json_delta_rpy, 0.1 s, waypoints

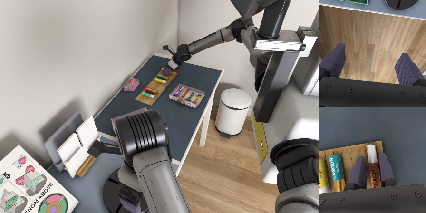R 480 -645 29, 55 -19 -81, -32 -95 0, 25. L 401 299 364, 2 0 -100, -32 -95 0, 94. Base. Camera 322 538 834, 13 -72 -68, -99 -16 -1

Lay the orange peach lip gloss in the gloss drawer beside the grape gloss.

{"right": {"position": {"x": 0.0, "y": 0.1, "z": 0.3}, "rotation": {"roll": -0.1, "pitch": 0.0, "yaw": -0.3}, "grip": 0.11}, "left": {"position": {"x": -0.7, "y": -0.4, "z": -0.2}, "rotation": {"roll": 0.1, "pitch": 0.2, "yaw": -0.4}}, "base": {"forward": -0.4, "left": 0.1, "turn_left": 0.0}}
